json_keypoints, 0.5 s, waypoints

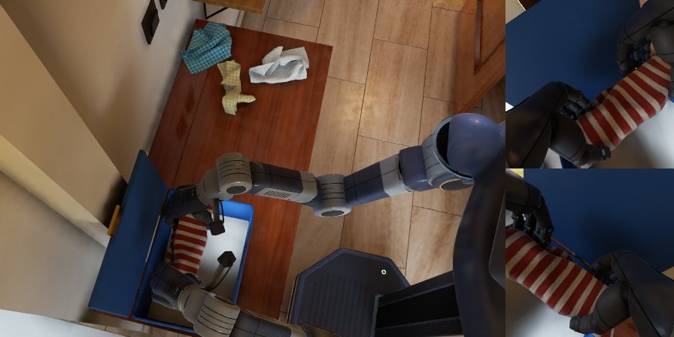R 587 -19 203, -8 18 -98, 98 18 -4, 63, tips 16 2 124, 21 82 125, 4 80 125, -13 77 122, -28 76 109. L 580 101 206, 6 -21 -98, -98 18 -10, 49, tips 19 -4 124, 21 -70 126, 4 -66 126, -13 -63 122, -28 -61 109. Base. Camera 401 215 1233, 7 -37 -93, -97 -23 2
{"right": {"points": [596.5, -40.2, 320.8, 546.3, -26.1, 204.9, 628.4, -11.0, 201.3], "thumb": [16.1, 2.2, 124.2], "index": [21.0, 81.5, 125.3], "middle": [4.4, 79.9, 125.2], "ring": [-13.0, 77.4, 121.9], "little": [-27.6, 76.1, 109.3]}, "left": {"points": [572.2, 126.2, 323.3, 546.2, 107.6, 202.6, 613.8, 95.0, 209.8], "thumb": [18.5, -4.1, 124.4], "index": [20.8, -70.1, 125.9], "middle": [3.7, -66.4, 126.1], "ring": [-13.2, -62.9, 122.2], "little": [-27.9, -61.0, 109.5]}, "base": [0.0, 0.0, 0.000]}

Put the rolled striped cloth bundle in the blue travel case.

{"right": {"points": [595.0, -39.4, 296.2, 551.1, -23.9, 180.3, 618.8, -11.4, 176.9], "thumb": [16.7, 28.4, 122.3], "index": [20.9, 70.6, 124.2], "middle": [4.5, 70.7, 123.2], "ring": [-12.7, 72.9, 120.7], "little": [-27.6, 75.9, 109.3]}, "left": {"points": [570.2, 127.1, 298.5, 551.1, 107.2, 178.5, 604.4, 97.1, 184.1], "thumb": [16.7, -33.5, 121.4], "index": [20.2, -54.3, 121.8], "middle": [4.6, -57.3, 122.8], "ring": [-12.1, -58.4, 120.2]}, "base": [0.0, -0.1, 0.000]}
